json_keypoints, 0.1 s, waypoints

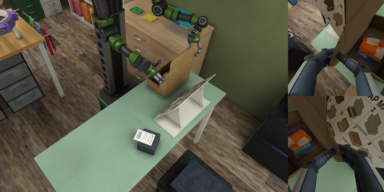R 604 -128 221, 53 44 -73, 80 -53 26, 0, tips 0 -8 145, 12 7 146, -12 10 148. L 591 243 221, 57 -40 -72, -76 -59 -27, 0, tips 0 9 145, 12 -6 146, -12 -11 147. Base. Camera 1198 -904 1204, -45 46 -77, 70 72 2
{"right": {"points": [540.3, -180.8, 307.8, 595.7, -122.5, 218.1, 611.8, -133.2, 223.3], "thumb": [0.0, -8.5, 145.1], "index": [11.5, 6.8, 146.5], "middle": [-11.5, 10.2, 148.0]}, "left": {"points": [522.7, 291.7, 307.4, 583.0, 237.4, 218.4, 598.4, 249.3, 223.9], "thumb": [0.0, 8.8, 144.7], "index": [11.5, -6.4, 146.2], "middle": [-11.5, -10.6, 146.9]}, "base": [0.0, 0.0, 0.000]}

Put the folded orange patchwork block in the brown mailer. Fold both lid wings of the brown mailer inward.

{"right": {"points": [528.4, -167.7, 309.1, 588.6, -115.6, 218.8, 603.2, -128.5, 223.3], "thumb": [0.0, -2.7, 143.1], "index": [11.5, 2.9, 144.7], "middle": [-11.5, 0.5, 144.3]}, "left": {"points": [510.4, 276.8, 308.3, 576.1, 230.0, 218.9, 589.6, 244.0, 223.7], "thumb": [0.0, 3.4, 142.6], "index": [11.5, -2.1, 144.3], "middle": [-11.5, -1.9, 143.7]}, "base": [0.0, -0.2, 0.000]}
